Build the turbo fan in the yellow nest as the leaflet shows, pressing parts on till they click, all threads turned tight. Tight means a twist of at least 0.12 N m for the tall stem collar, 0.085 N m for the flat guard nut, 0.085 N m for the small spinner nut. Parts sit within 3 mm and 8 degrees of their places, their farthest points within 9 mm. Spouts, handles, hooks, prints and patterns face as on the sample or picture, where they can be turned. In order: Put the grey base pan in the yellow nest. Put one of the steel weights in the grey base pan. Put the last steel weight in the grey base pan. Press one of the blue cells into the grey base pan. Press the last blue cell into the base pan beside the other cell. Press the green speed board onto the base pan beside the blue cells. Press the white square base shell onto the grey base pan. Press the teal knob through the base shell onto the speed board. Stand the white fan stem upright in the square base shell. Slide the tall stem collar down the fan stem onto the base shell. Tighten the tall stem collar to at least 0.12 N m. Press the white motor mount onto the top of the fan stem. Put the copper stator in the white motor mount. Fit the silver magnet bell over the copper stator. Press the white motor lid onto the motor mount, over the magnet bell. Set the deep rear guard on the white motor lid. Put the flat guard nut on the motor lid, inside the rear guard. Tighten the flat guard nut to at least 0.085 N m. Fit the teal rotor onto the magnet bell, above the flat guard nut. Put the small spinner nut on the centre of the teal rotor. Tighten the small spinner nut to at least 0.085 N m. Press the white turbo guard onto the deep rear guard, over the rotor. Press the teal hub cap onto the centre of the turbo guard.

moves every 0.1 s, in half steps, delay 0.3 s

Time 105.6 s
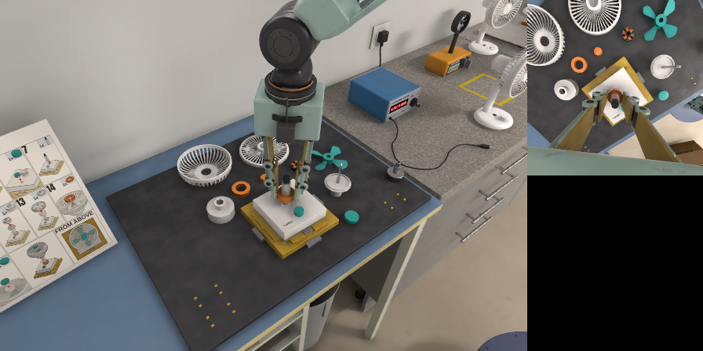C544 R510646392499600499599500485037e598489360

R500504500498586499500
R500504500498584499500
R500504500500586500500
R500504500498586499500
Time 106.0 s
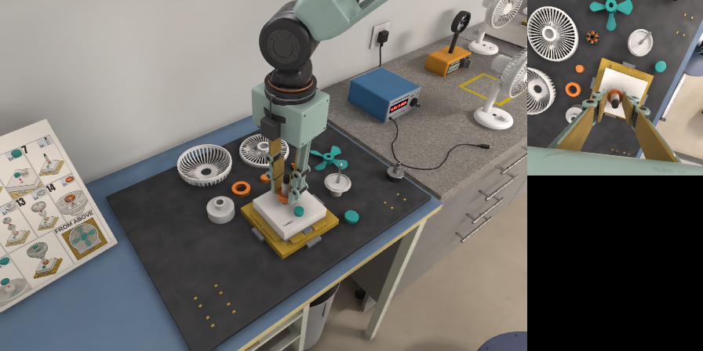C544 R510646392500600500567500426037e598489359

R500504500498584499500
R500504500498584499500
R500504500500586500500
R500504500500586500500
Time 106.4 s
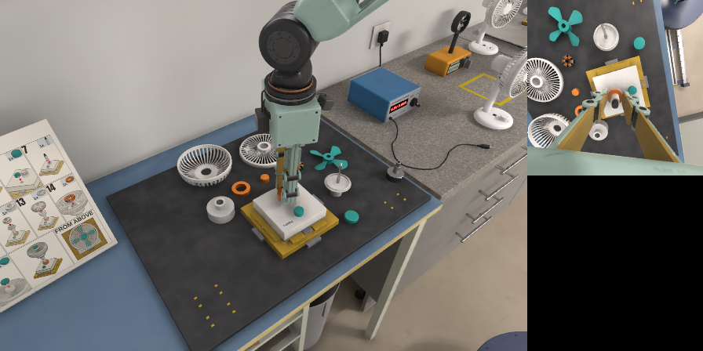C544 R510646392500600500513500401037e598489359

R500504500500586500500
R500504500498584499500
R500504500498584499500
R500504500500584500500
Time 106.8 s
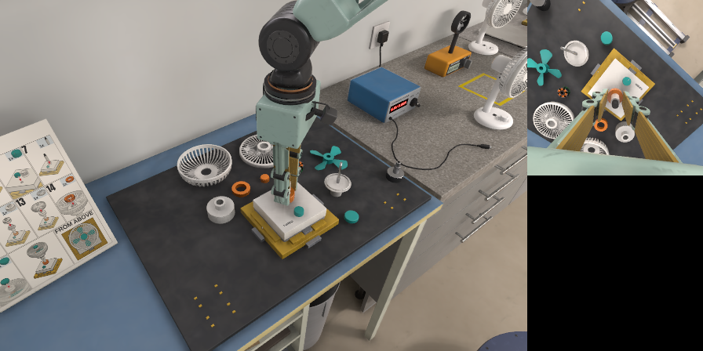C544 R510646392500600500461500408037e598489359

R500504500500586500500
R500504500500586500500
R500504500498586499500
R500504500500584500500
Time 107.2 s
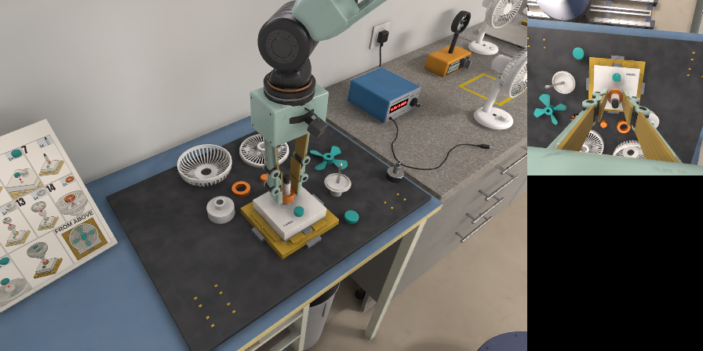C544 R510646392500600500412500453037e597489360

R500504500500584500500
R500504500500584500500
R500504500498586499500
R500504500498586499500
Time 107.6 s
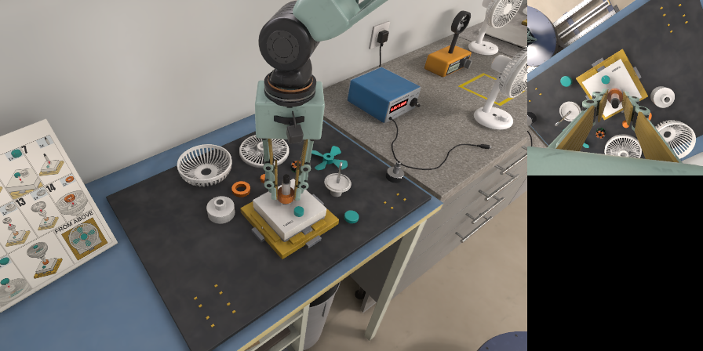C544 R510646392500600499400500505037e598489360

R500504500500584500500
R500504500500584500500
R500504500498586499500
R500504500498586499500
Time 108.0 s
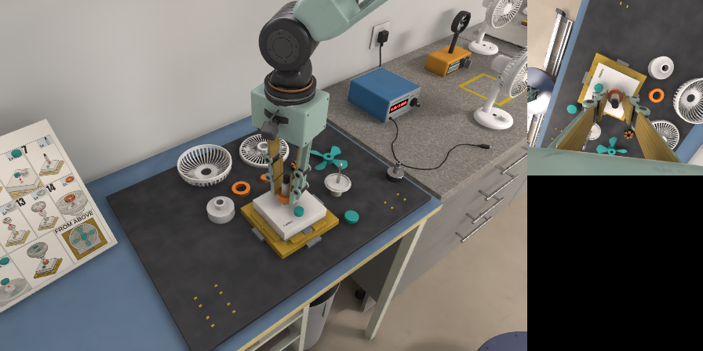C544 R510646392500600500426500567037e598489360

R500504500498584499500
R500504500498574499500
R500504500498544499500
R500504500500516500500
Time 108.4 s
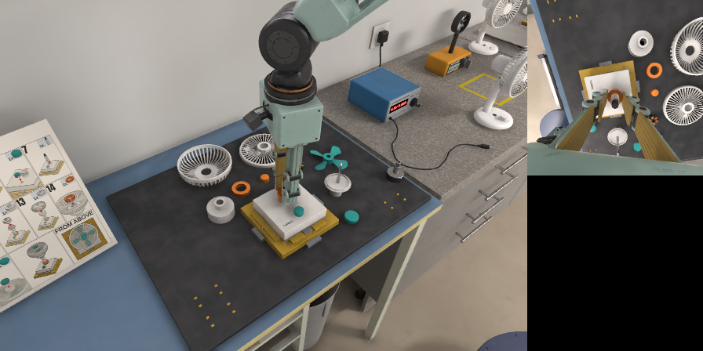C544 R510646392500600500477500597037e597489360

hold
hold
R500500500
hold
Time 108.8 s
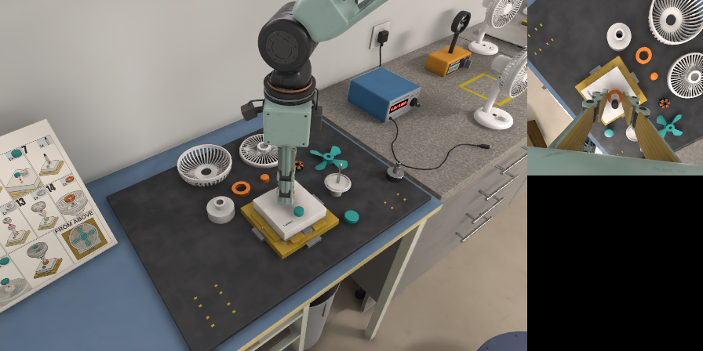C544 R510646392500600500511500599037e597489359

hold
hold
R500500500500500500510
R500500500500500500508
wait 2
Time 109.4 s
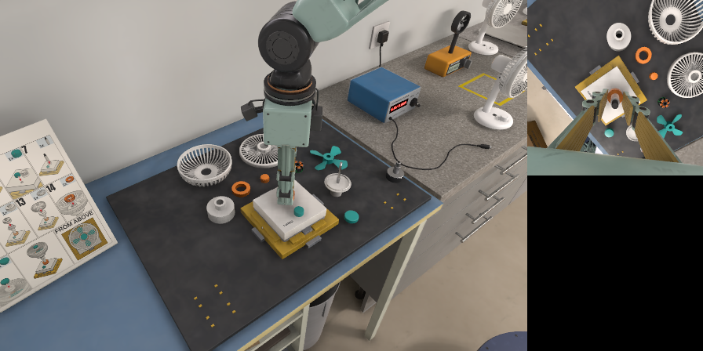C544 R510646392500600500511500599037e597489360

hold
hold
hold
hold
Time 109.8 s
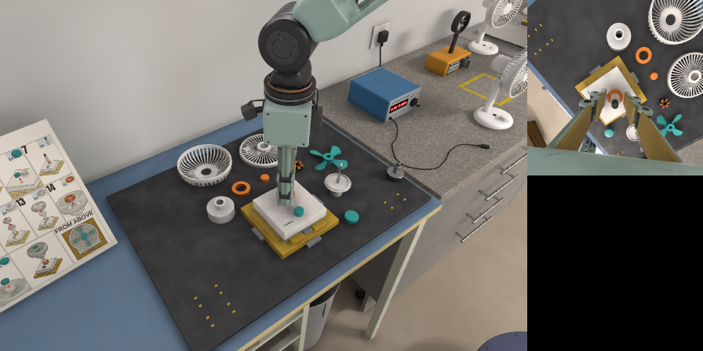C544 R510646392500600500511500599045e597489359

R500502500500468500500
R500502500500434500500
R500502500500418500500
R500500500499416502500
R500500500499416502500
R500500500500416500500
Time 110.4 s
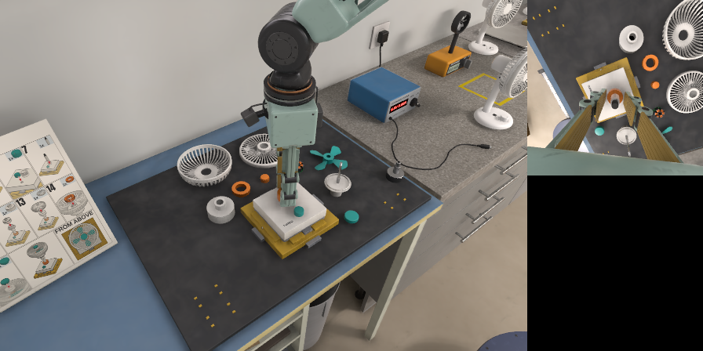C544 R510646392500600500481500598045e597489360

R500500500500416500500
R500500500500414500500
R500500500500414500500
R500500500500416500500
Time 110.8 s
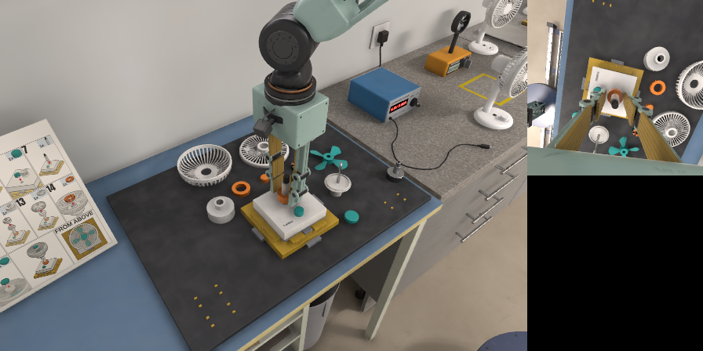C544 R510646392500600499434500575045e597489360

R500500500500416500500
R500498500500416500500
R500500500502416501500
R500500500502414501500
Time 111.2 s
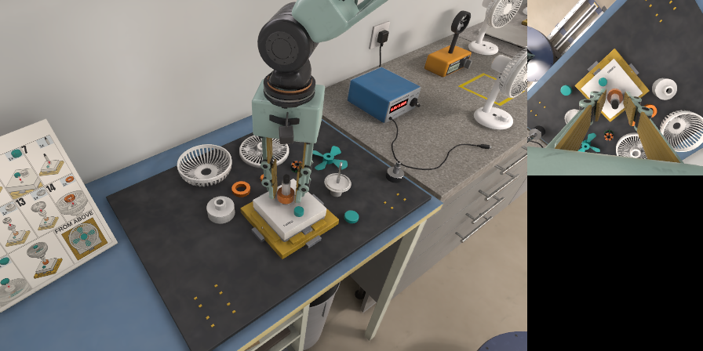C544 R510646392500600499403500523045e597489360

R500500500500414500500
R500500500500416500500
R500500500500416500500
R500498500500416500500
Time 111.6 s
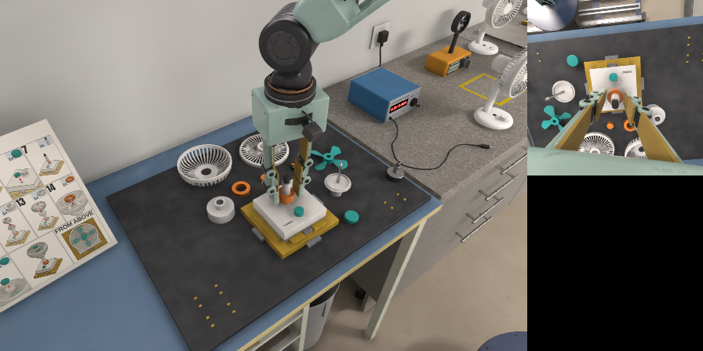C544 R510646392500600500411500455045e597489359

R500498500500414500500
R500500500500416500500
R500500500500416500500
R500500500500416500500
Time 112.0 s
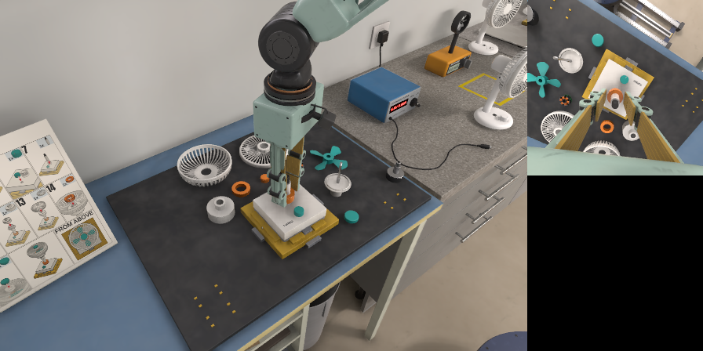C544 R510646392500600500453500412045e597489359

R500500500500416500500
R500500500500416500500
R500500500500414500500
R500498500500414500500
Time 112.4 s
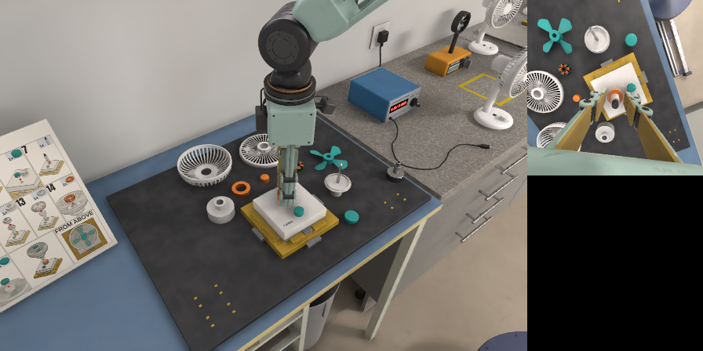C544 R510646392500600500512500401045e597489359

R500498500500416500500
R500500500500416500500
R500500500500416500500
R500500500500414500500
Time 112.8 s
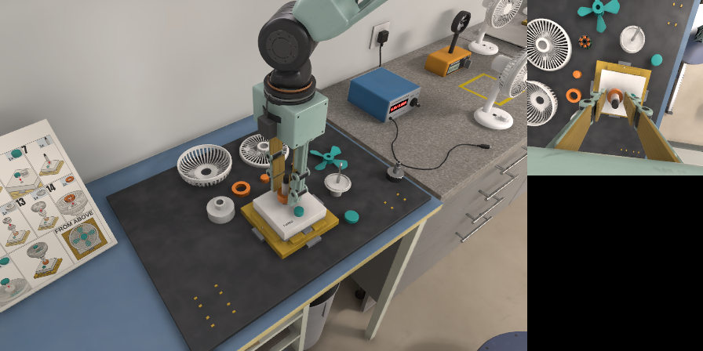C544 R510646392500600500568500426045e597489359

R500500500500414500500
R500500500499416502500
R500500500499416502500
R500500500500414500500
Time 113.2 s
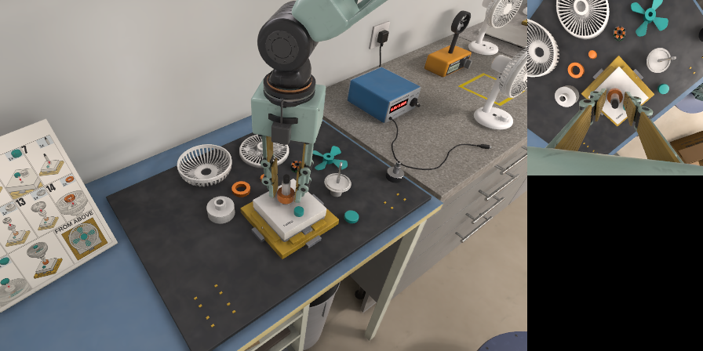C544 R510646392500600500598500479045e597489359

R500500500500414500500
R500500500500416500500
R499498502500416500500
R498498499502432501500
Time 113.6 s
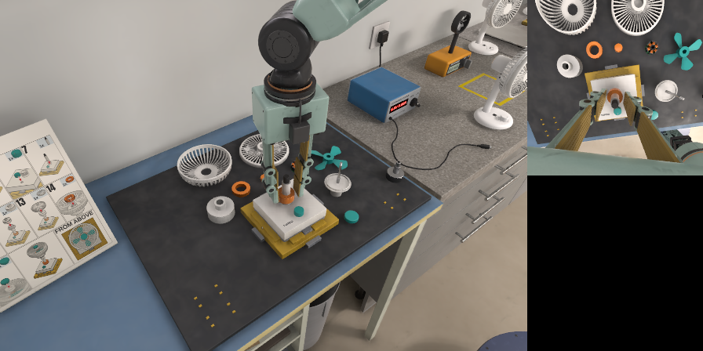C544 R510646392500600500592500540045e597489360

R500500500500464500500
hold
R499502502500500500500
hold
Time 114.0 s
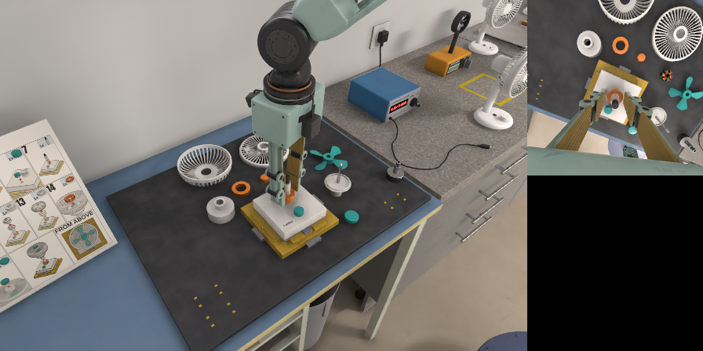C544 R510646392500600500562500579045e597489359

hold
R500500500500500500488
hold
hold
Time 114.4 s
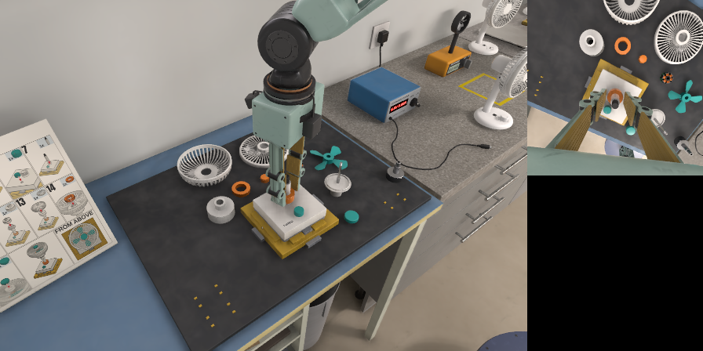C544 R510646392500600500558500582045e597489359

hold
hold
hold
R500500500500534500500
